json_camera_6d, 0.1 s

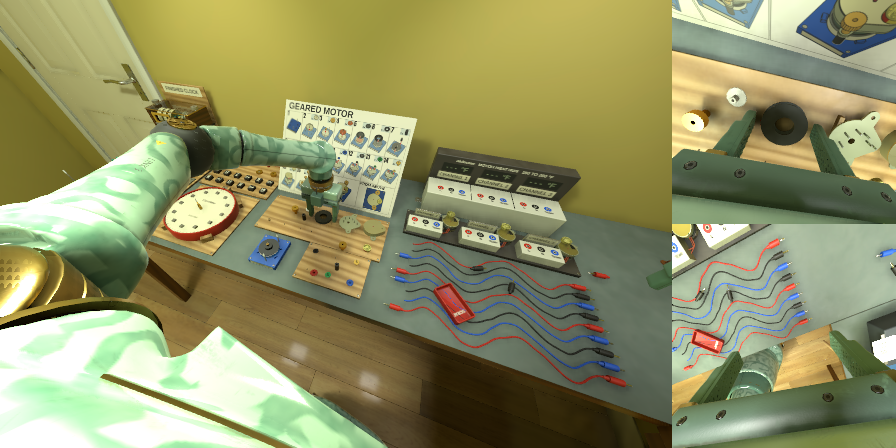R 526 104 308, 0 67 74, 87 37 -33, 110. L -41 -29 719, 0 67 74, 94 25 -22, 70. Base. Camera 531, 0 -67 -74
{"right": {"position": [0.526, 0.104, 0.308], "rotation": [0.494, -0.647, 0.581, 0.869, 0.368, -0.330], "gripper": 0.110}, "left": {"position": [-0.041, -0.029, 0.719], "rotation": [0.336, -0.700, 0.631, 0.942, 0.251, -0.223], "gripper": 0.070}, "base": [0.000, 0.000, 0.000]}

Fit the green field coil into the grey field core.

{"right": {"position": [0.526, 0.104, 0.307], "rotation": [0.494, -0.647, 0.580, 0.869, 0.368, -0.330], "gripper": 0.110}, "left": {"position": [-0.040, -0.029, 0.720], "rotation": [0.335, -0.701, 0.629, 0.942, 0.250, -0.223], "gripper": 0.070}, "base": [0.000, 0.000, 0.000]}
